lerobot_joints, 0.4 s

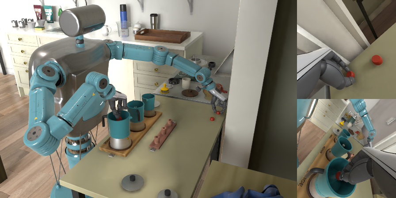R joints 62 49 -37 137 86 -84 -1, 375 -130 170, 1 1 -100, 26 96 1, 0, tips 15 37 125, 18 47 124, 7 44 68. L joints 91 38 -95 50 79 -39 20, 715 358 16, 0 0 -100, -100 0 0, 8, tips 15 -31 124, 15 -63 125, 7 -45 62. Torso joints 218. Base. Camera 937 -996 740, -39 81 -44, 90 43 -2
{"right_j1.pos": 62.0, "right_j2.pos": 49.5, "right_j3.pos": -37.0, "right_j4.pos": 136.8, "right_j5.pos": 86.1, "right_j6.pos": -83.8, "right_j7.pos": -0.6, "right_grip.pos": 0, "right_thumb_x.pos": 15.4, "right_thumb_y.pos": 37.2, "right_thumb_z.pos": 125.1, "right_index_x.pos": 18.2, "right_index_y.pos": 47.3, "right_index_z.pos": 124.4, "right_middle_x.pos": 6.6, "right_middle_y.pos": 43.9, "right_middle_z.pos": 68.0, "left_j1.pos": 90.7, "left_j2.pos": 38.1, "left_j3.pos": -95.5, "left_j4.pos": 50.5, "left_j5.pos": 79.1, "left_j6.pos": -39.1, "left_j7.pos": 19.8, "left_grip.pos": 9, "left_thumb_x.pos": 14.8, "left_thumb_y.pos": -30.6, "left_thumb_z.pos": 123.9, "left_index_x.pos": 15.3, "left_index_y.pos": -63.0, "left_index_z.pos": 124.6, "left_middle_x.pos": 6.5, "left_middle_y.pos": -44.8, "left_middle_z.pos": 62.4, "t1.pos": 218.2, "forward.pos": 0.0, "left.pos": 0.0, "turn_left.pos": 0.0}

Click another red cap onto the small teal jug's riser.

{"right_j1.pos": 65.7, "right_j2.pos": 48.7, "right_j3.pos": -36.3, "right_j4.pos": 136.0, "right_j5.pos": 89.1, "right_j6.pos": -86.7, "right_j7.pos": 1.7, "right_grip.pos": 0, "right_thumb_x.pos": 15.9, "right_thumb_y.pos": 46.7, "right_thumb_z.pos": 122.2, "right_index_x.pos": 18.1, "right_index_y.pos": 43.7, "right_index_z.pos": 122.6, "right_middle_x.pos": 6.6, "right_middle_y.pos": 43.9, "right_middle_z.pos": 68.2, "left_j1.pos": 93.8, "left_j2.pos": 41.0, "left_j3.pos": -93.1, "left_j4.pos": 54.3, "left_j5.pos": 81.9, "left_j6.pos": -43.1, "left_j7.pos": 13.5, "left_grip.pos": 0, "left_thumb_x.pos": 16.2, "left_thumb_y.pos": -39.2, "left_thumb_z.pos": 121.3, "left_index_x.pos": 16.5, "left_index_y.pos": -54.7, "left_index_z.pos": 122.3, "left_middle_x.pos": 6.5, "left_middle_y.pos": -44.8, "left_middle_z.pos": 62.4, "t1.pos": 217.5, "forward.pos": 0.0, "left.pos": 0.0, "turn_left.pos": 0.0}
